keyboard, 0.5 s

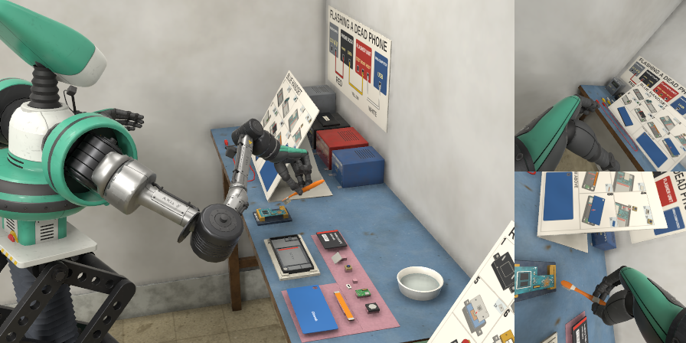R 88 734 1491, 42 87 -27, 59 -3 81, 7, tips 15 35 124, 23 56 125, 6 58 125, -10 43 56, -22 42 51. L -420 682 1879, 92 27 -28, -29 -1 -96, 96, tips 15 12 123, 21 -106 124, 4 -106 125, -13 -107 122, -28 -104 102. Base. Camera 842, -2 42 91, 100 4 0

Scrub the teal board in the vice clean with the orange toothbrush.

R> a8 f17 w3 q1 j1 x7
